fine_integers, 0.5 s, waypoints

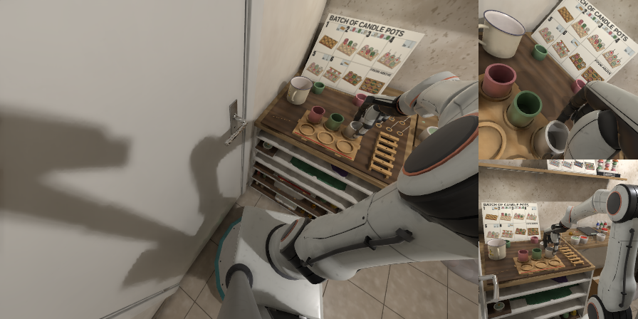R 563 -217 72, 0 0 -100, 99 -13 0, 37, tips 21 28 177, 21 107 178, 9 65 89, -15 61 80, -31 60 72. Camera 7 170 578, 50 11 -86, 21 -98 0
56303,-21666,7190,-23560,-20773,-69,3673,2107,2756,17692,2064,10667,17816,921,6451,8886,-1464,6109,7955,-3129,5987,7237

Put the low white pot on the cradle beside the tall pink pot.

56305,-21665,7209,-23562,-20771,-62,4737,2107,1956,17692,2064,11367,17816,921,6224,10364,-1452,5725,9071,-3068,5716,8102
